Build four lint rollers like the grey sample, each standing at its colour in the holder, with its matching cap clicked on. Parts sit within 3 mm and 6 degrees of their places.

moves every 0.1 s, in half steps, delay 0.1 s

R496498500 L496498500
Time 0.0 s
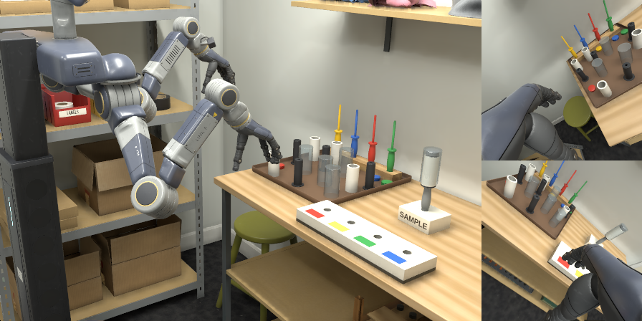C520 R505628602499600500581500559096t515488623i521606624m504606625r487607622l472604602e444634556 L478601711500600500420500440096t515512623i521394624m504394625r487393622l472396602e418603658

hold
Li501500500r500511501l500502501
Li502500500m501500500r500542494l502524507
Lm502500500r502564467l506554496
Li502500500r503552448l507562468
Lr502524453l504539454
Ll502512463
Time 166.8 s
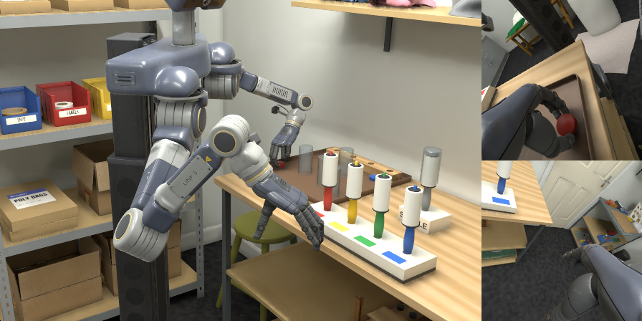C520 R519628494500600500598501480096t515488623i521606624m504606625r487607622l472604602e444634507 L534674732500600500562500578030t515478624i525433626m506432625r490460562l479461556e486594740

L507422457500502500500r500500497l500500498e494454502
L512426437500504500500r500500497l500500498e502460502
Re500500500 L516436423500504500500t502478495m500509497l500500498e512470499
L520442416498506500500t502476493i498514496m500510496r500499498l500499498e518476499
Re502502496 L520446412498506500500t502473492i498515495m500511496e528476496
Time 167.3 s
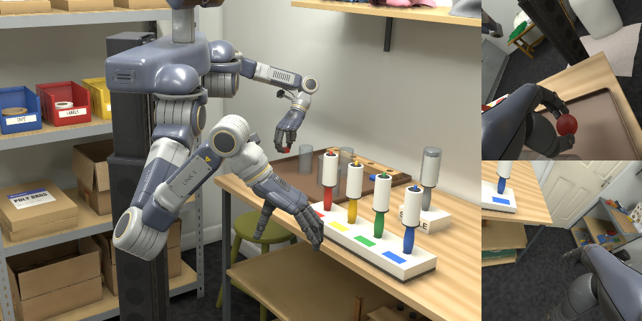C520 R519628494499600500598501480096t515488623i521606624m504606625r487607622l472604602e444634508 L537655717500600501564499577030t515478624i524433626m506432625r491460558l479460553e485584741

L520448410500506500500t502472491i498516495m499512495e532478496
L520450410500506500500r499499499l500499499e540482493
L519454408498506500500t503472491e545480491
L519458408498506500500e555484486
L519456408498506500500m500512496r500499499e561484482
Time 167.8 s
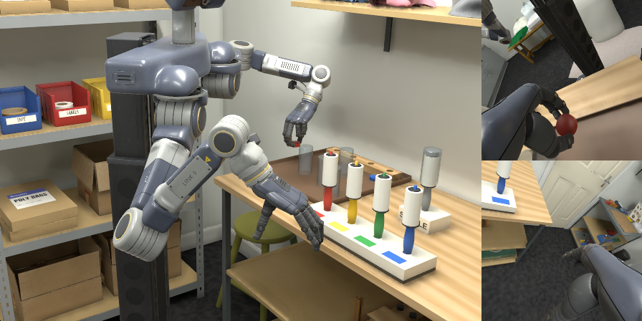C520 R519628494500600500598500480096t515488623i521606624m504606625r487607622l472604602e444634508 L543641692500600501569500572029t514477624i525433626m506433625r490459557l478459551e496577739

L519458408498508500500e565482477
L519458408500508498500t504475493i497515496m500510497r500498499e566484473
L519456408500506498500t503477494i497514496e568482467
L519456406498506500500t503481495i497512496m500508497
L521456408498506500500t503479495i498513496m500509497e575508457
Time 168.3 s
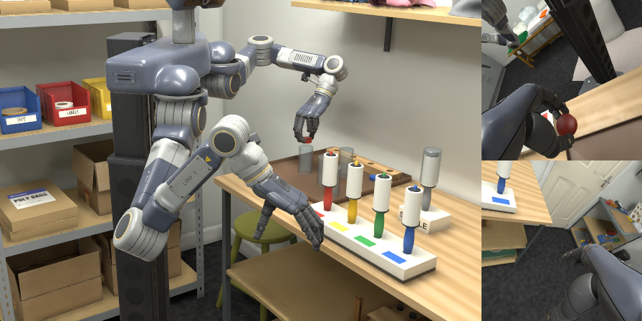C520 R519628494500600500598501480096t515488623i521606624m504606625r487607622l472604602e444634508 L550629666500600501574499568030t514478624i524432626m506432625r490457556l478458551e514572732

L521458408498506500500t503478494i498514496e575510451
L519458408498506500500t503475493i498515496m500511496e574516445
L519456408500506500500t503473492i498516495e572508437
L520458410500506498500e565490429
L520458410500506498500e555480428
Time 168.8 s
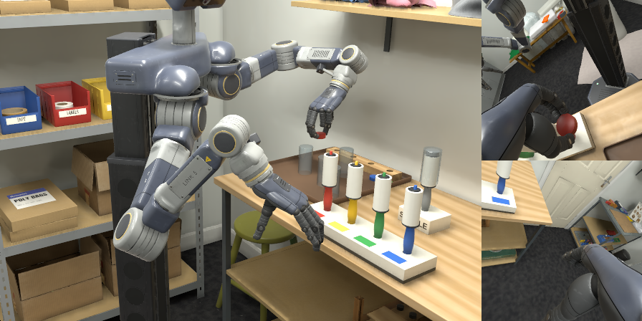C520 R519628494500600500598501480096t515488623i521606624m504606625r487607622l472604602e444634508 L556618640500600500578500563030t515478624i524433626m506433625r490457556l478458551e534574717

L518460414t503472491m500512495e549480424
L515474427498504500500e537488435
L512490445e528496448
L506508470e516504471
L501518490t502480495i498513496m500508497
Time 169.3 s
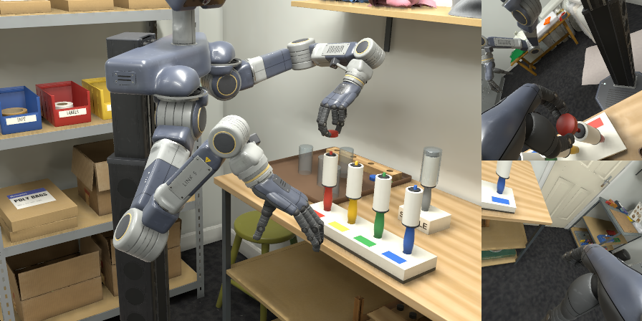C520 R519628494500600500598501480096t515488623i521606624m504606625r487607622l472604602e444634508 L561611620500600500580500560030t515478624i524433626m506433625r490457556l478458551e546570699

L498514500t502481495
hold
Lt502480495i497512497m500507498
hold
hold
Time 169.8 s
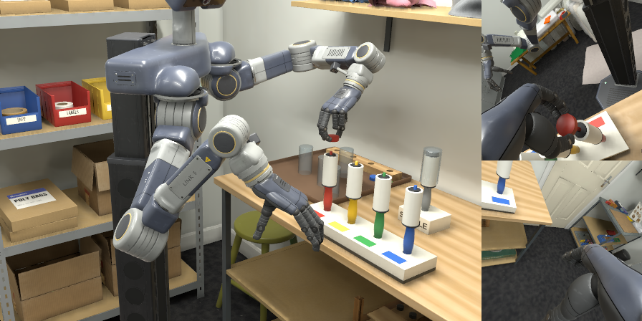C520 R519628494500600500598500480096t515488623i521606624m504606625r487607622l472604602e444634508 L561613619500600500580500560030t515478624i523433626m506433625r490457556l478458551e547571698

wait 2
L498500504
Lt502479495i499513496m500508497
Lt502478495i499514496m500509497
Lt502478494
Lt502477494i498514496
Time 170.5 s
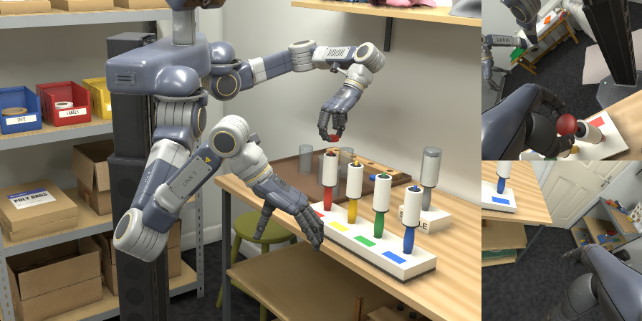C520 R519628494500600500598501480096t515488623i521606624m504606625r487607622l472604602e444634508 L561614619500600500580500560030t515478624i524433626m506433625r490457556l478458551e547571698

L498506502t503470490i497517494m500512495
L498518504t503468490i497518494m500513495
L496528504
L498532502t504468489
L498528502e502510500
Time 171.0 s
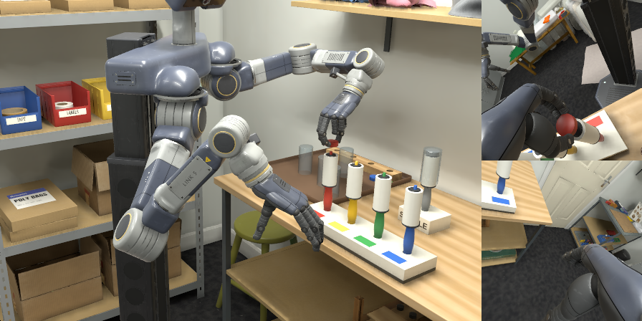C520 R519628494500600500598500480096t515488623i521606624m504606625r487607622l472604602e444634508 L561618619500600500580500560030t514478624i524433626m506433625r490457556l478458551e547573698

L498522502
L498518502
L498518502
L498520502
L498520502t505467488i497520493m500514494
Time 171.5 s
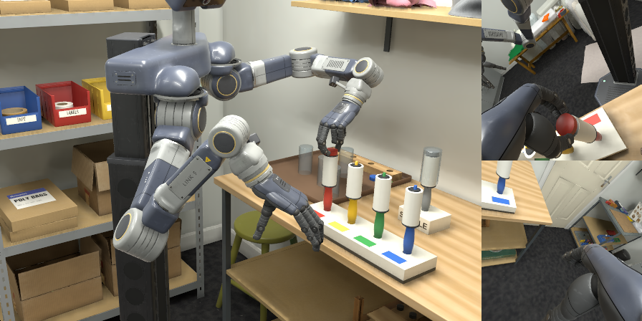C520 R519628494500600500598500480096t515488623i521606624m504606625r487607622l472604602e444634508 L561624619500600500580500560029t514477624i524433625m506433625r490457556l478458551e548576699

L498520504t505464486i497521492m500516493
Lt506463486
L502512504t505463486i497519494m499516494
L502508504
L500506504
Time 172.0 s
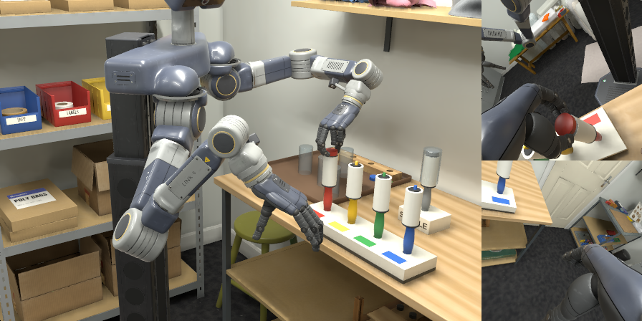C520 R519628494500600501598500480096t515488623i521606624m504606625r487607622l472604602e444634508 L561625619500600499580500560028t514477624i525435625m507434624r490457556l478458551e548577699

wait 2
L498506504t502480495i498510497m499509497
L500504504t500501500i500501500m500501500
L500504502t500501500i500499500m500499500
Lt500502500i500497500m501497500
L498500502t500502500i500496500m500496500
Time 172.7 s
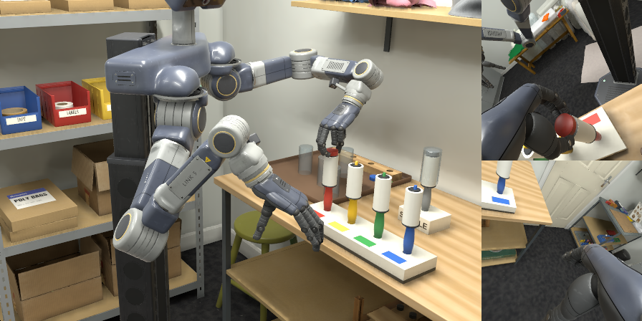C520 R519628494500600500598501480096t515488623i521606624m504606625r487607622l472604602e444634508 L561625619500600500580500560032t514480624i525433625m507432625r490457556l478458551e548578699

L498492504t501506500i500490500m500491500r500501502l500501501e500488498
L498476504t501509500i499487500m500488500r500504504l501503503
L499462508t501507500m500491501r500501505l500502505
L508452529500492500500t500503500r500501503
L520450553500484500500r500499505l500500502e476472534
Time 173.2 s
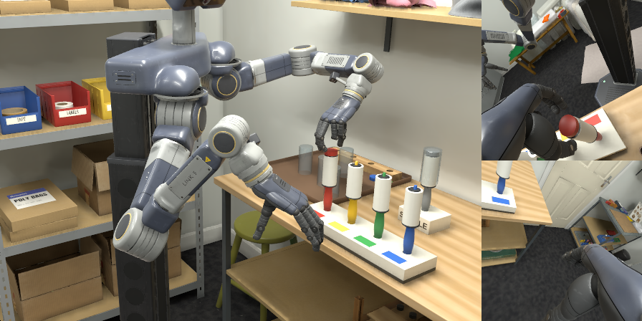C520 R519628494500600500598500480096t515488623i521606624m504606625r487607622l472604602e444634508 L561619621500600500579500561053t515488624i524419625m507420625r490459560l478461555e547575699

L528474578500476500500l500499503e464486555
L533506594500470500500e457506565
L535522598500466500500r500500502e453514566
L537526596500464500500l501500501e454516557
L535528592500464500500i499500500r500501501e455514549
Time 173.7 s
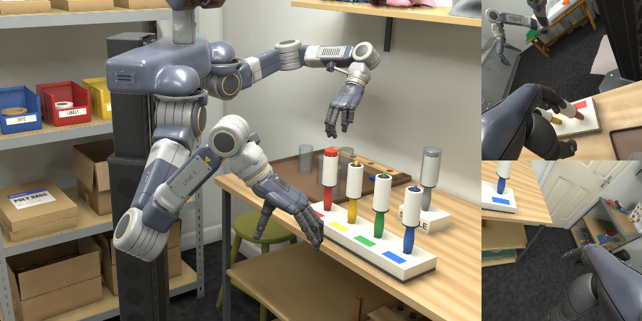C520 R519628494500600500598500480096t515488623i521606624m504606625r487607622l472604602e444634508 L570618644500600500560500580054t514488624i524419625m507419625r490459565l478460558e537573714

L532528588500464500500r500501501e457516543
L532526586502462500500l500501501e459512537
L530526584502462500500e460512533
L530526582500464498500e464516529
L530526582500464498500e466512525
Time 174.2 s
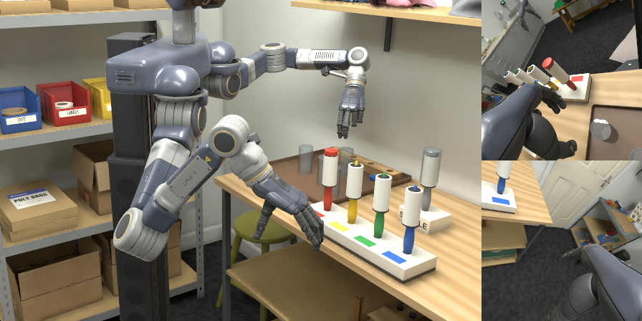C520 R519628494500600500598500480096t515488623i521606624m504606625r487607622l472604602e444634508 L580625668500600500528500596054t514488624i523419625m507419625r490460566l478461559e524577726

L530526582500464500500e473510518
L530526580500464500500e475514516
L530526582502464500500e477516514
L530526584502464500500e487510509
L532528584500464500500e486516507
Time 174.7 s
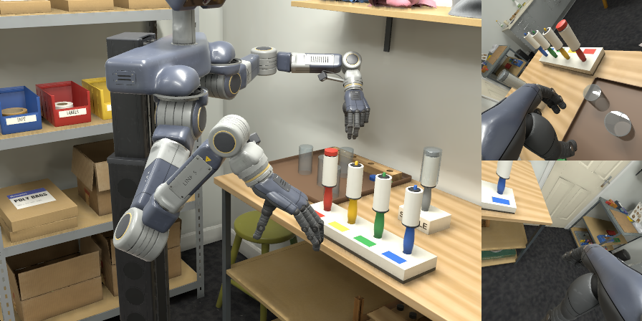C520 R519628494500600500598501480096t515488623i521606624m504606625r487607622l472604602e444634508 L589633691500600500493500600054t514488624i523419625m507419625r490460566l478461559e516581732

L532528586500464498500e494516504
L535532590502464498500e498518502
L535536592502464500500e508518497
L534544588500466500500
L530554580500468500500
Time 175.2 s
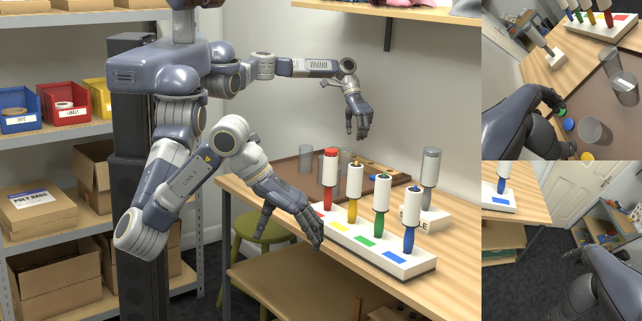C520 R519628494500600500598500480096t515488623i521606624m504606625r487607622l472604602e444634508 L598643715500600499459500591054t514488624i523419625m507419625r490460566l478461559e515585733

L522570561502478498500
L515584539502490498500
L507582518e526538478
L500570504
L498548500
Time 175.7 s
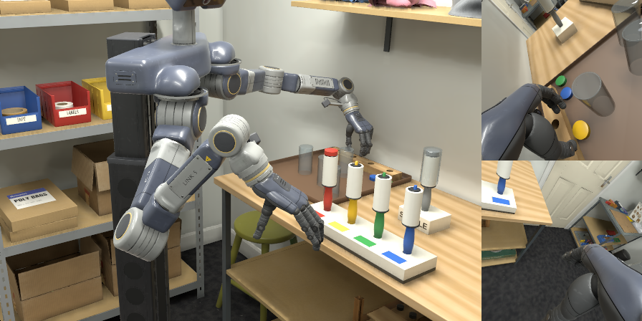C520 R519628494500600500598501480096t515488623i521606624m504606625r487607622l472604602e444634508 L603663728500600499447500585054t514488624i523419625m507419625r490460566l478461559e522597728

L498530498
L498514498
hold
hold
hold
hold
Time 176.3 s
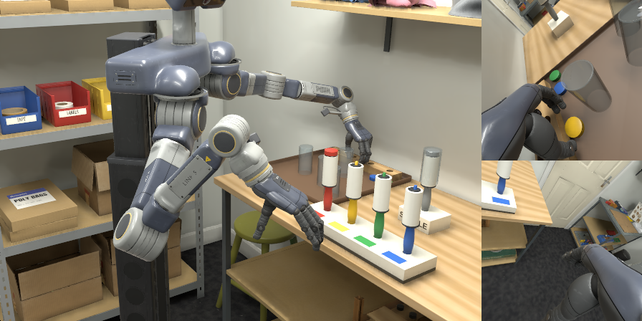C520 R519628494500600500598500480096t515488623i521606624m504606625r487607622l472604602e444634508 L603669727500600500447500585054t514488624i523419625m507419625r490460566l478461559e523601726

hold
L498496498
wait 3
L496512500t501495500i500505500m500505500
L496526500
L498532498t500495500i500505500m500505500
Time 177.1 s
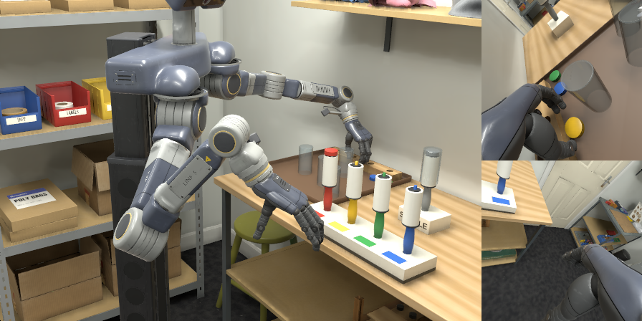C520 R519628494500600500598500480096t515488623i521606624m504606625r487607622l472604602e444634508 L603670727500600500447500585052t515487624i523420625m507420626r490460566l478461559e523601726

L500528498t500496500i500504500m500505500
L498518498t500496500i500504500m500505500
L498508500i500504500m500506500
L498502500t500496500i500504500m500506500
Lt500496500i500504500m500506500
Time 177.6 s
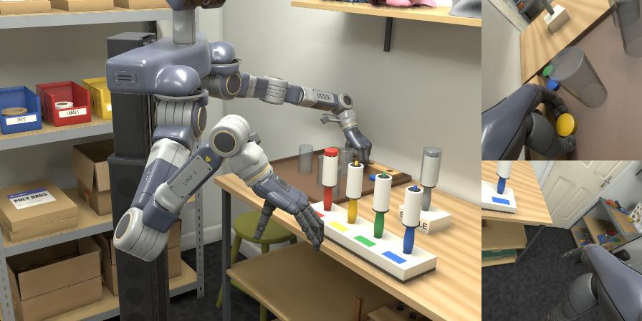C520 R519628494500600500598501480096t515488623i521606624m504606625r487607622l472604602e444634508 L603677727500600500447500585037t515480624i523427625m507429626r490460566l478461559e525605723

Lt500501500i500504500m500500499
Li500504500m500500499
Li500504500
Lt501488498i500503499m499506498r500500499l501500499
L498496500t502478495i499506498m499510497r500500497l501500497
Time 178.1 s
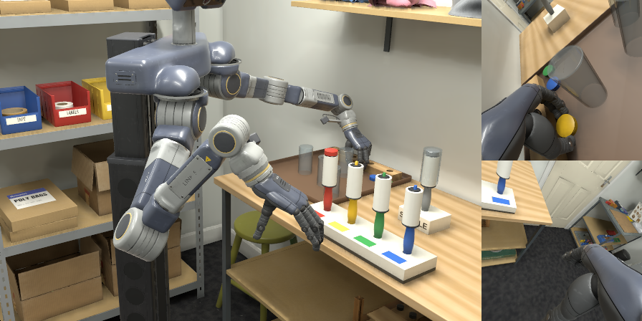C520 R519628494500600500598500480096t515488623i521606624m504606625r487607622l472604602e444634508 L603677727500600500447500585035t515481624i523432625m507431625r490460566l478461559e525605723

L498478500t501484498i500503499m500507499
L498454500t501484497i499506499m500508498r500500497
L498426500t501483496i499509498m500510497r500500497l501499497e483458521
L496406498t501481495m499511496e482448523
L495396490t501479494i499511497m499513495r500500497e479446522
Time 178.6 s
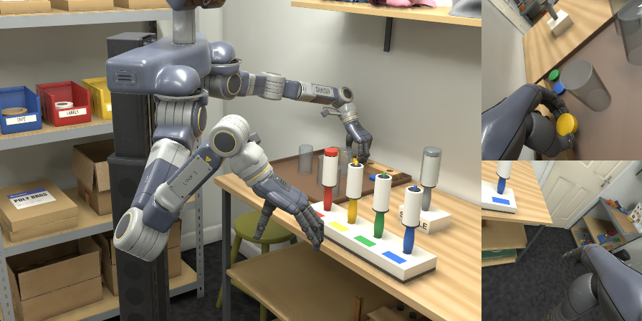C520 R519628494500600500598501480096t515488623i521606624m504606625r487607622l472604602e444634508 L603668727500600500447500585031t516478624i524431625m506432625r490460562l479461556e522600727

L495396480r500500497l500500498e483446519
L489408459500506500500t501478494i498512497l500500498e481448517
L481424435500510500500t501476493i498512497m500514495r500499497
L478442415500514500500t502474493i498513497l500499499
L477456405498516500500t502472491i498514496m500515494l500499499
